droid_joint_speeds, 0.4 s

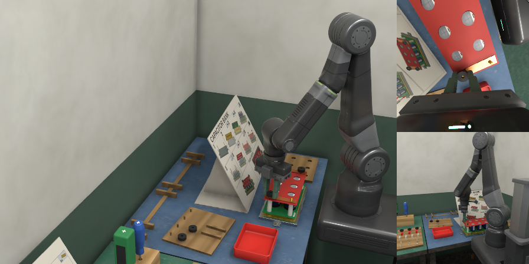R joints -35 22 122 0 36 146, 334 113 877, 0 0 -100, -93 37 0, 25. Torso joints 424. Base. Camera 108 1512 1766, 29 -85 -43, -94 -33 2

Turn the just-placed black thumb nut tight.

[0.00, 0.00, 0.00, 0.01, 0.00, 0.76, 0.64, 0.000, 0.000, 0.000, 0.000]
